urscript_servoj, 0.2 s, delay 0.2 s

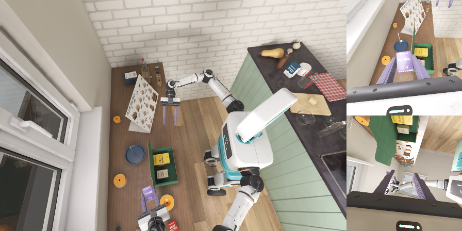R joints 102 59 -93 88 -20 66 105, 495 -131 350, 1 94 -34, -100 -1 -7, 60. L joints 103 52 -73 56 -56 89 -52, 598 295 377, 30 -69 -66, -92 -40 0, 49. Torso joints 386. Base. Camera 475 364 1306, 0 -50 -87, -100 0 0
servoj([1.7830, 1.0367, -1.6241, 1.5324, -0.3512, 1.1458, 1.8244]) # right
rq_move(135) # right
servoj([1.7999, 0.9009, -1.2810, 0.9820, -0.9835, 1.5575, -0.9132]) # left
rq_move(158) # left
set_torso([0.386])
set_base([0.000, 0.000, 0.0000])

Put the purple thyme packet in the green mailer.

servoj([1.7834, 1.0375, -1.6241, 1.5328, -0.3516, 1.1449, 1.8247]) # right
servoj([1.7999, 0.8955, -1.2820, 0.9763, -0.9853, 1.5577, -0.9141]) # left
rq_move(162) # left
set_base([-0.007, 0.000, 0.0826])
